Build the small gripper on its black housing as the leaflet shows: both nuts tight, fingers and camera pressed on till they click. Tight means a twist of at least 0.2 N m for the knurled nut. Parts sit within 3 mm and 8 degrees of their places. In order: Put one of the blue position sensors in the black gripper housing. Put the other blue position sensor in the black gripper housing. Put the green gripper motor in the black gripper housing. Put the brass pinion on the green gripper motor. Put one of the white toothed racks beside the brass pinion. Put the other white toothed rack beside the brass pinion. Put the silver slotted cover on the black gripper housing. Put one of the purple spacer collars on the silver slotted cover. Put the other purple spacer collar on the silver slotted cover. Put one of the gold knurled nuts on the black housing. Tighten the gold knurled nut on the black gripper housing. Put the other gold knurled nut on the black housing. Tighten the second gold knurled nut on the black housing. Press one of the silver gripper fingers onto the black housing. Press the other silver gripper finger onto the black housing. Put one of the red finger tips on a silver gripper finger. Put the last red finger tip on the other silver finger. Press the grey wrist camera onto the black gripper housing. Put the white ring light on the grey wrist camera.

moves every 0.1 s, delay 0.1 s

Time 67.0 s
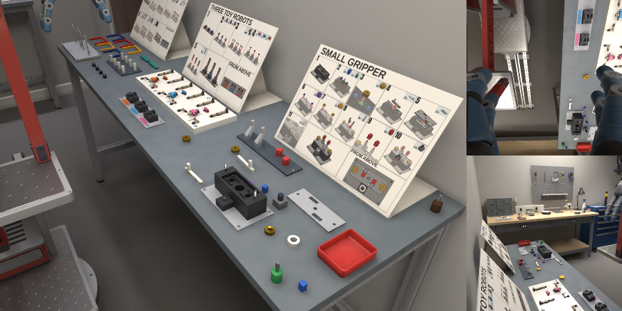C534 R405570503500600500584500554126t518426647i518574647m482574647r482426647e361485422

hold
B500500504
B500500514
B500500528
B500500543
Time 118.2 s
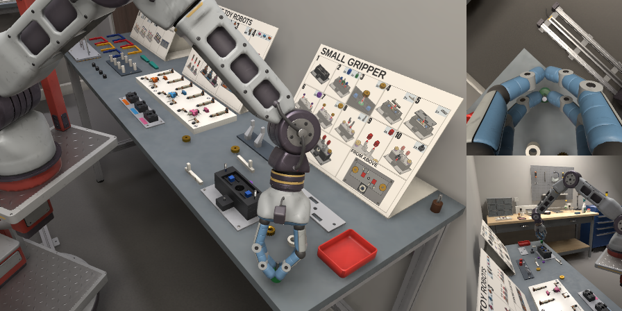C534 R524644370491591459402500522000t518494647i518508647m482511647r482489647e460525415

R500482500t500509495i500486493m500483492r500517492
R500489500
hold
R500499500m500484493
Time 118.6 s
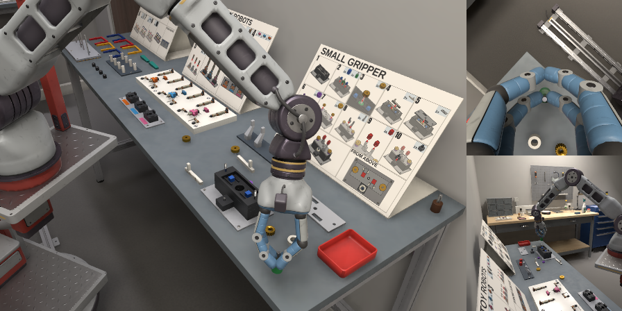C534 R524638370491591459402500522000t518495646i518506646m482510647r482491647e458522416

hold
R500498500
R500490500
R499479503500501500500
R495467514500508500500
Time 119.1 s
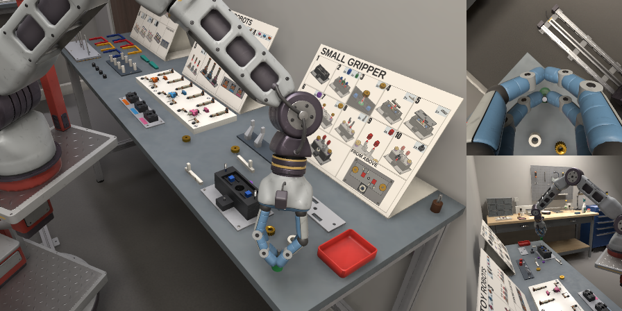C534 R524635370491591459402500522000t518495646i518506646m482510647r482491647e457521416

R490462528500518500500
R484472547500529500500
R479488560500537500500
R477498568500542501500
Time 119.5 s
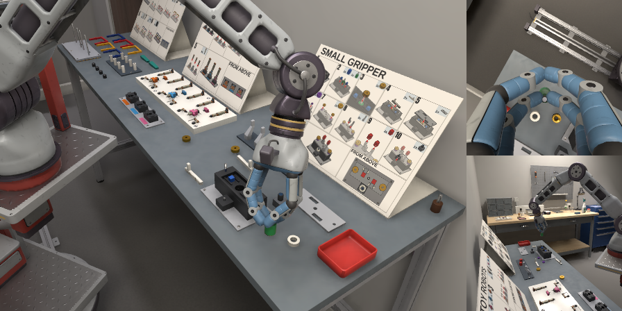C534 R519623383480591463413501549000t518495646i518506646m482510647r482491647e453515422

R476499570501544501500
R478501571501544501500
R478502569501543501500
R481510563501539501500
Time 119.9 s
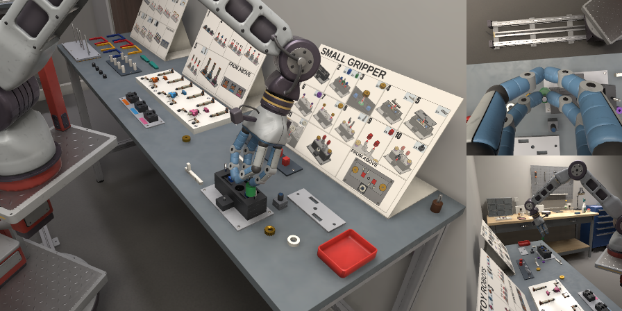C534 R509623412463591480456501590000t518495646i518506646m482510647r482491647e453514430

R483518552501532501500
R490524533501521501500
R495524515501510500500
R499517504
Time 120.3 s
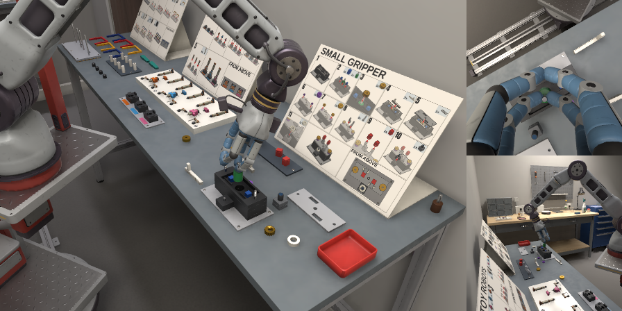C534 R503630430458590496492501600000t518495646i518506646m482510647r482491647e454514435

hold
R500501500
hold
hold
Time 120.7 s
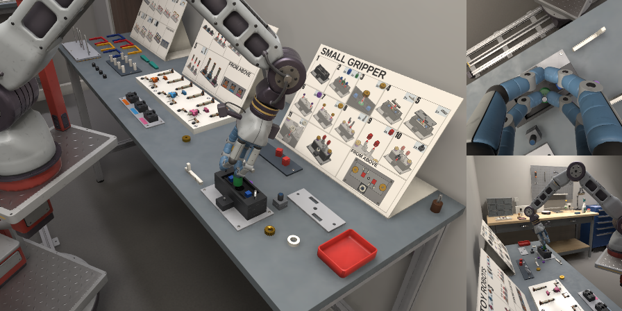C534 R503633431458591497494500600000t518495646i518506646m482510647r482491647e456516435

R502504499500501500500
R503508498
R503509499
R501506500
hold
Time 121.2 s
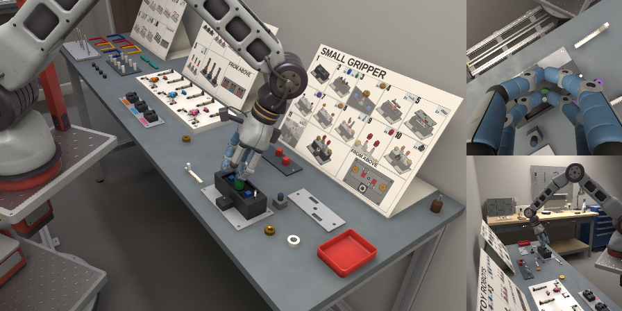C534 R504635430458591498494500600000t518495646i518506646m482510647r482491647e457518435

R500502500
hold
hold
hold
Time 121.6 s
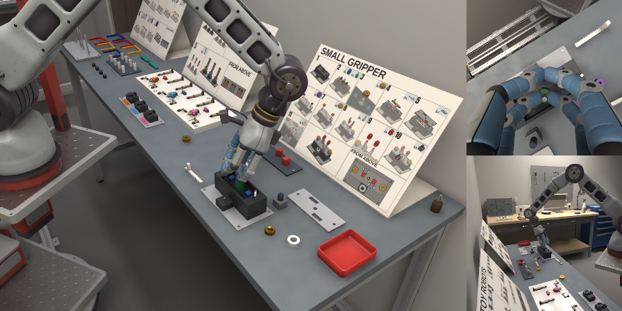C534 R504636430458591498494500600000t518495646i518506646m482510647r482491647e458518435

R500505500
R500510500
R500513500
R500512500
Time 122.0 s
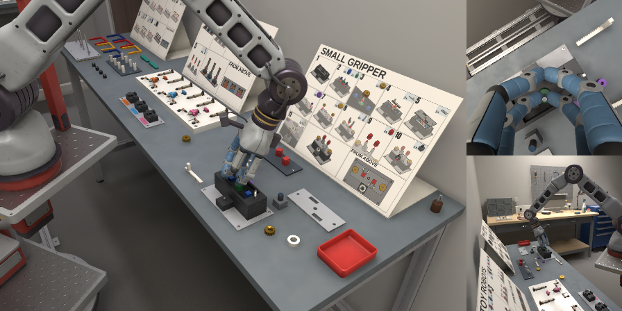C534 R504639430458591498494500600000t518495646i518506646m482510647r482491647e459519435

R500508500
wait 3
Rt500506497i500489495m500486494r500514494
Rt500499499i500497498m500494497r500506497
Rt500492500i500506500m500503499r500497499
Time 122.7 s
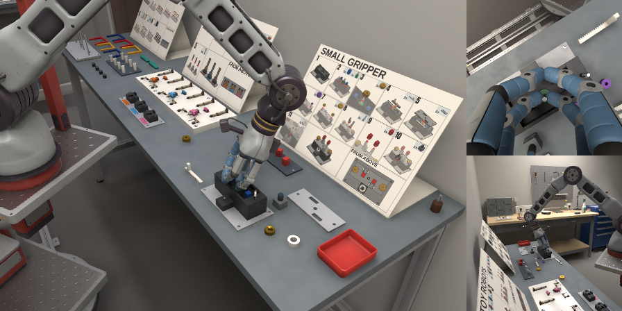C534 R504642430458591498494500600000t518495646i518506646m482510647r482491647e460521435

Rt500490501i500510501m500506500r500493500
Rm500506500r500493500
hold
Rr500498500
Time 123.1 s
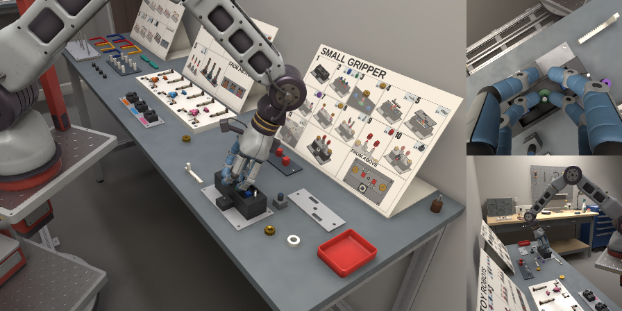C534 R504642430458591498494500600012t518485646i518514646m482514646r482485647e460521435

hold
R500497500r500501500
R500491500
R500487500
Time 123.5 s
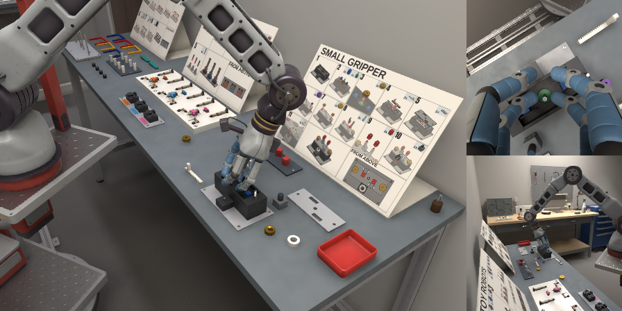C534 R504641430458591498494500600016t518484647i518516647m482516646r482484647e460521435

R500485500
R500488500
hold
hold
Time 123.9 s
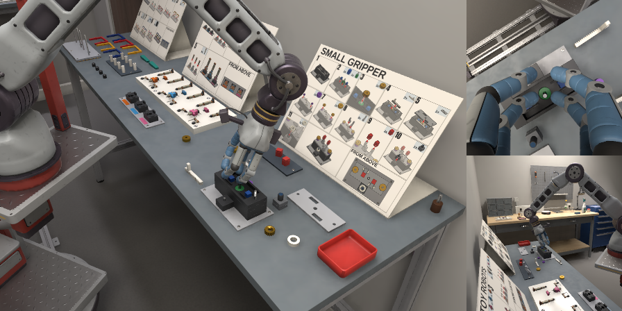C534 R504636430458591498494500600016t518484647i518516647m482516646r482484647e457518435

hold
R501492498500503500500t500497500i500503500m500503500r500497500
R503484494500507499500t500493500i500507500m500506500r500493500
R510481485500519498500t500491500i500509500m500508500r500491500
R517485476500531497500
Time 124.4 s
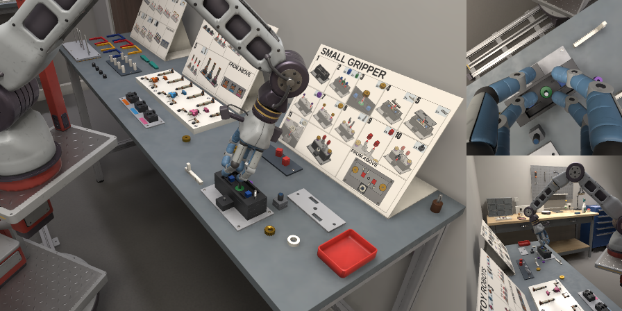C534 R504633429458591499499500600021t518481647i518519647m482519646r482482647e456517434

R523492467499542497500m500504500
R526498463499547497500
R527508463499547497500
R525516466498543497500
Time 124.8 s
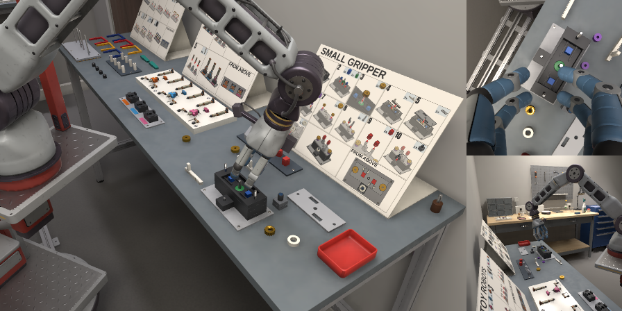C534 R513629418467593519550500587035t518475647i518525647m482525646r482475647e456518422

R518528476498531498500
R510535486499518499500
R505534495499507499500
R502526499
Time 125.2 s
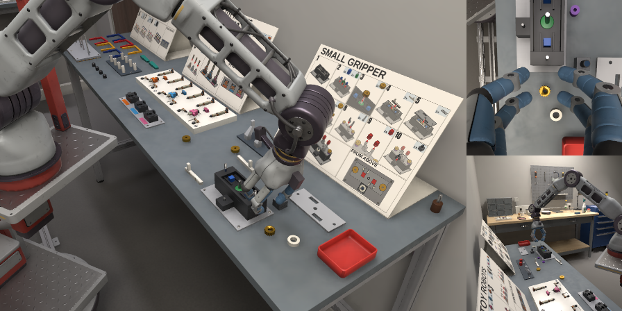C534 R521639408480594529583500555035t518475647i518525647m482525646r482475647e460525413

R500514501
hold
R500500500
hold
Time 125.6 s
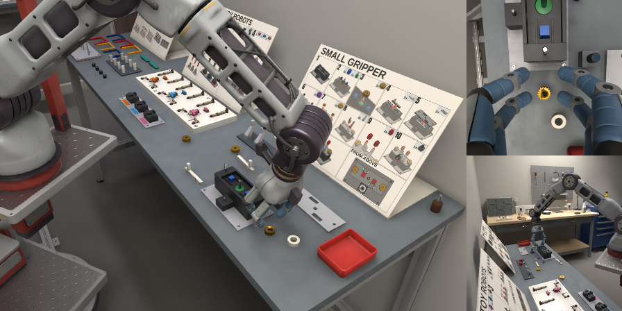C534 R522646408481594529584500554035t518475647i518525647m482525646r482475647e462528412

R500501500500501500500
R500502500499506499500
R501505500497512498500
R502510500495517497500
R503515500494518497500
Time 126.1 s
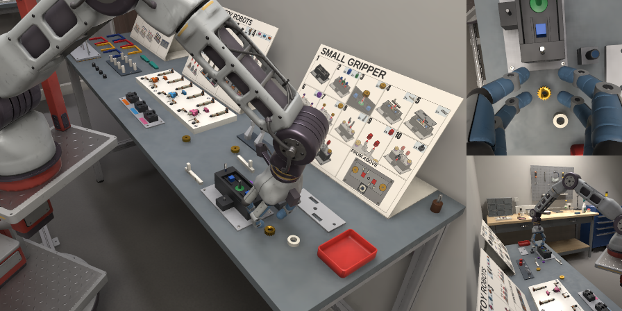C534 R522647408485595528588500547035t518475647i518525647m482525646r482475647e461527412

R502517500496513498500
R501516500
R500510499
hold
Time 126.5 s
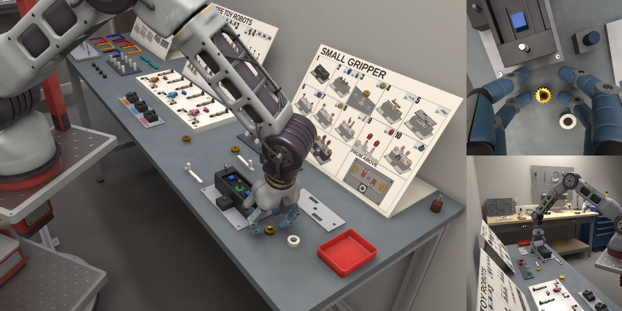C534 R523653408492596525595500531035t518475647i518525647m482525646r482475647e462528413

R500502500
hold
Rt500502500i500498500m500499501r500501501
Rt500506500i500495500m500496501r500504501
Ri500495500m500492500r500508500
Rt500506500i500495500m500494500r500505500
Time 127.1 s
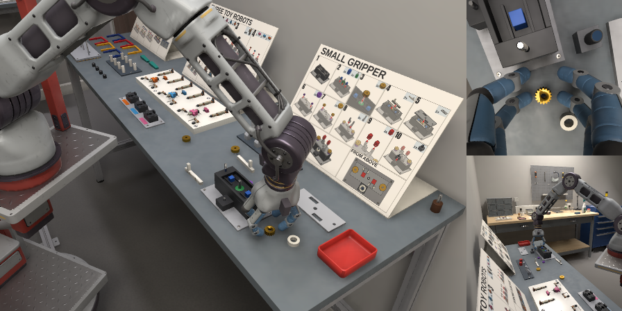C534 R523653408492597525595500531031t518477647i518524647m482525647r482475647e462528413

Rt500506500i500495500m500494500r500506500
Ri500495500m500495500r500505500
Rt500501500i500499500m500498500r500502500
Rt500504498i500494498m500493498r500506498
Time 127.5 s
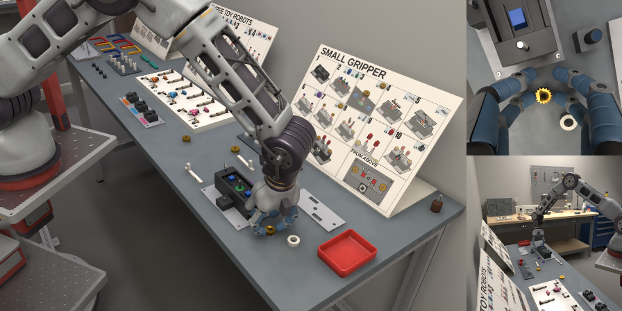C534 R523653407493597525595499531017t518485647i518518647m482518647r482481647e462528413

Rt500500499i500498500m500497500r500503500
Rt500499500m500497500r500503500
R500501500t500498501m500497500r500504501
R500500500r500504500
R500499500m500496500
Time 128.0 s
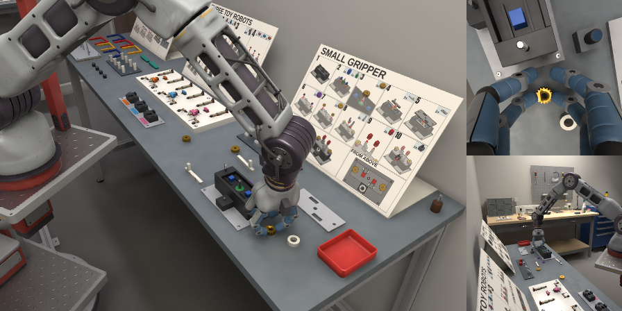C534 R523653407493597525595500531014t518485646i518515647m482517647r482483647e462528413

R500493501r500504499
R500487501m500495499
R499483500r500505499
R499485500m500495498
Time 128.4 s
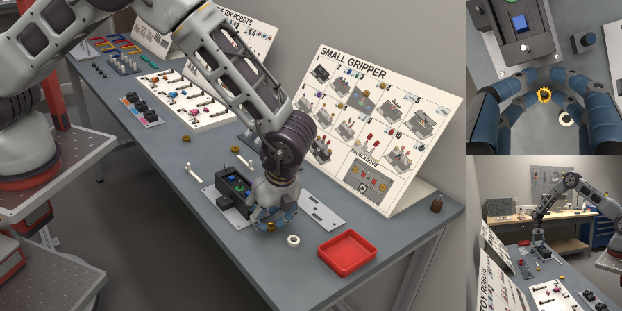C534 R523650408493597525595499531014t518485647i518515647m482517648r482483647e461526413

R500490500m500494498r500506499
Rr500506498
Rm500494498
Rm500494497r500507497
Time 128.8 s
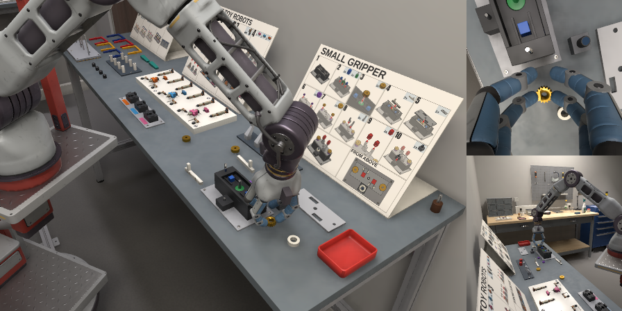C534 R523647408492597525595499531014t518485647i518515647m482516648r482483648e459524413

hold
R500499500m500493497
R500491500r500507497
R499480500
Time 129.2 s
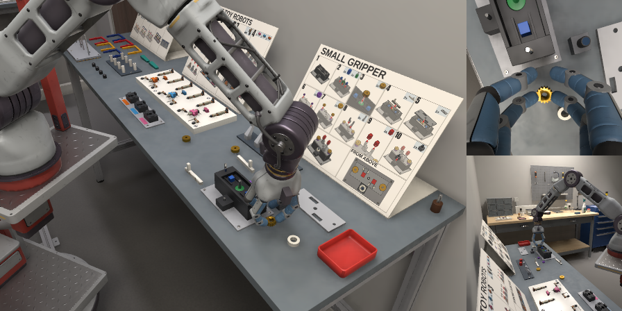C534 R523646408492596525595500531014t518485647i518515647m482517647r482484647e459524413

R496465506500505500500m500492497
R492455515500512501500
R484462531501525501500r500508497
R476479546502538501500
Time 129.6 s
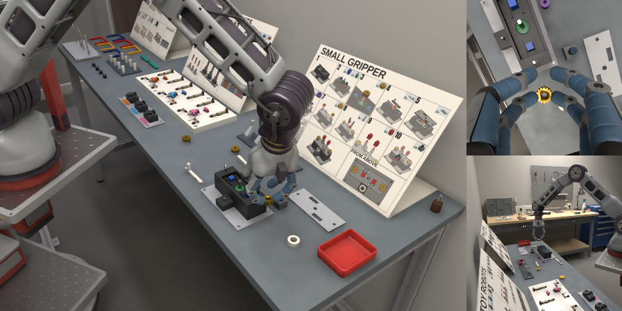C534 R521632412495596526598500520014t518485647i518515647m482516647r482484647e453516416

R472496551502543501500m500492497
R474504547502541501500m500491497
R482513532501529500500r500509497
R490518517501515500500
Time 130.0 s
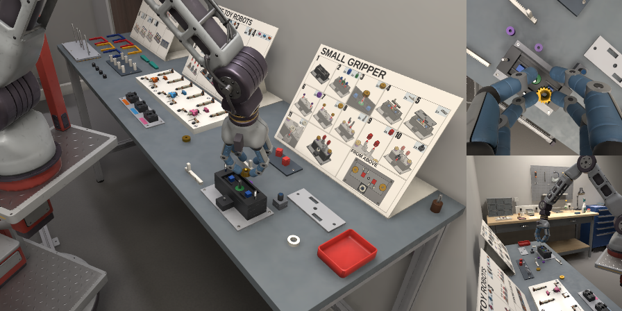C534 R511630431509596527593501464014t518485647i518515647m482516647r482484647e440504426

R497516506501506500500
hold
R500500500500500500500m500490497r500510497
hold
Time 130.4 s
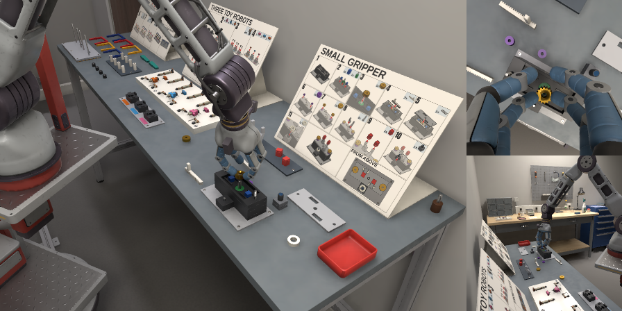C534 R510635433512596526590501456014t518485647i518515647m482516647r482484647e440504428

R500500500
hold
R499503500m500490497
R499507499r500511496
R499509499501500500500m500489497
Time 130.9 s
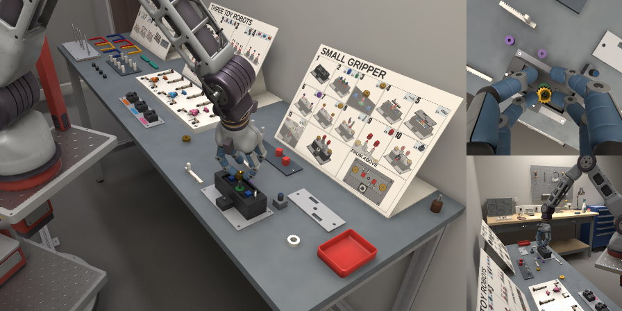C534 R509635433512596526590501456014t518485647i518515647m482516647r482484647e440504428

R499507499
R500504500
Rm500489496
Rr500512496
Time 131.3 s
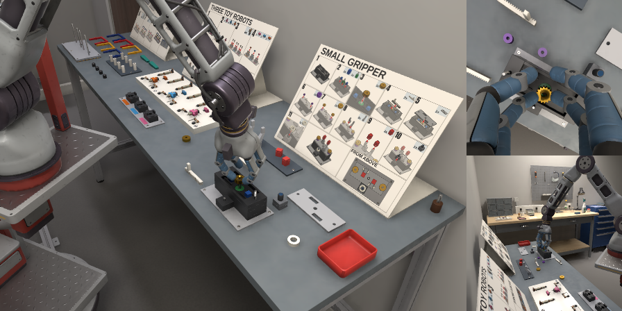C534 R509638433512596527590501456014t518485647i518515647m482516647r482484647e442505427

hold
hold
R500503500r500512495
R500508500m500488495
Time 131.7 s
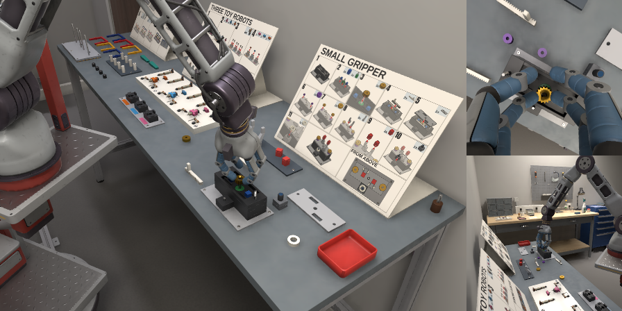C534 R509638433512596527590501456014t518485647i518515647m482516647r482484647e442505427

R500511500
R500511500
R500507500
Rr500512496
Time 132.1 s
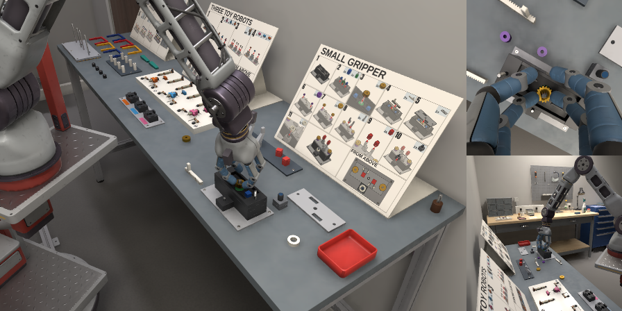C534 R509642433512596527590501456014t518485647i518515647m482515647r482485646e444507426

hold
hold
Rt500497500i500503500m500493496r500509496
Rt500494500i500507500m500497496r500504496
Rt500494500m500499497r500503497
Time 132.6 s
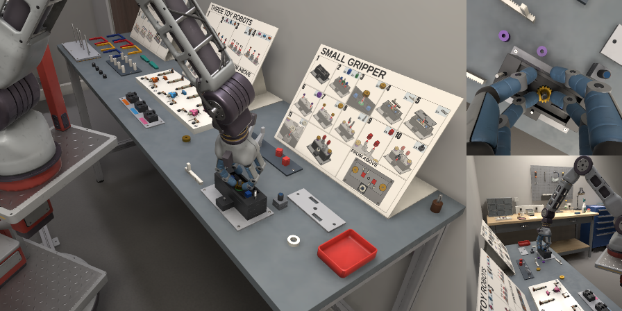C534 R509643433512596527590501456017t518483647i518516647m482515646r482485646e445507426

Rm500500498r500502498
Rm500501499r500501499
Rm500502500r500499499
R500498500m500503501r500498500
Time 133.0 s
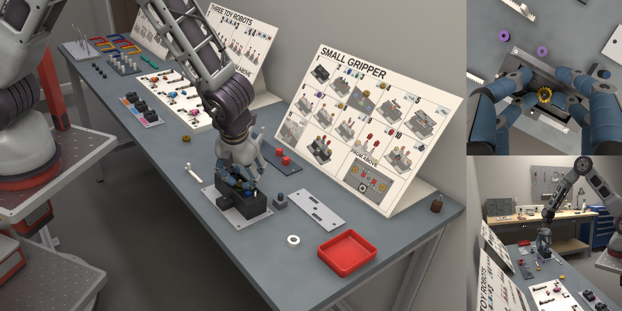C534 R509643433512596527590501456028t518478647i518522647m482516644r482484645e445507426

R500493500m500504502r500497501
R500488500m500504502r500496502
R500485500m500503502r500496502
R500487500m500502501
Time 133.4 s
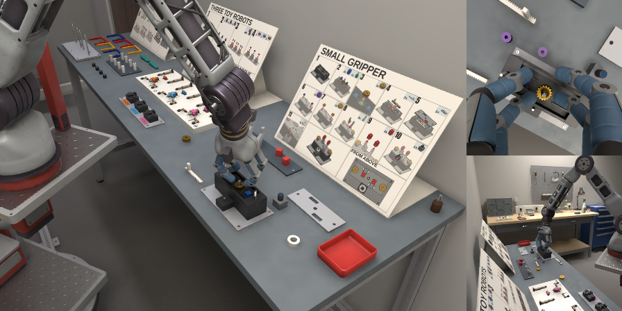C534 R509639433512596527590501456028t518478647i518522647m482520646r482481646e443506427

R500493500
Rr500499500
hold
hold
R501496506500495500500t500503500i500497500m500497500r500502500
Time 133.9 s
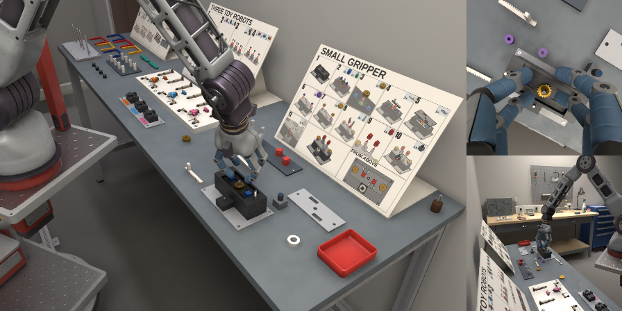C534 R509637433512596527590501456028t518478647i518522647m482522646r482478646e441504427

R502492514501488499500t500506498i500491497m500491497r500509497
R504493527503477498500t500501500i500499500m500499500r500501500
R506497537505468498500t500504499i500495499m500495499r500505499
R508499548506459499500t500510497i500486495m500487496r500513496
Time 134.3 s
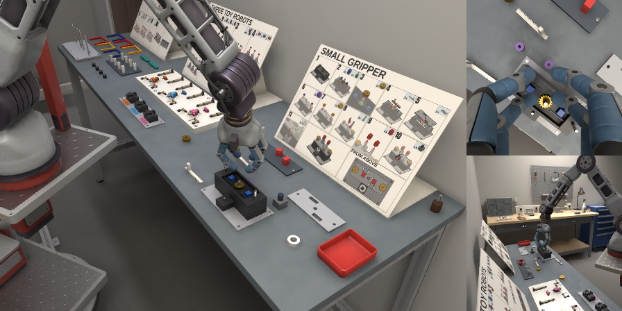C534 R510635441507595532597501477020t518482646i518517646m482517645r482483645e442504429

R509500552507454500500t500499501i500502501m500502501r500498501
R509506549506456501500i500506502
R508513540505464501500
R505519525504477501500
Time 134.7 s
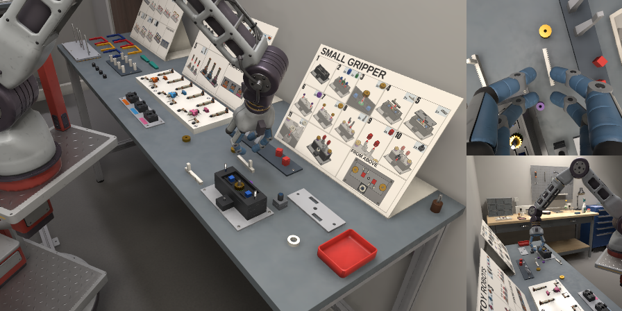C534 R513636461485592537593501537019t518482647i518517646m482517646r482483646e451512437

R503520512502490501500
R501514503501497500500
hold
hold
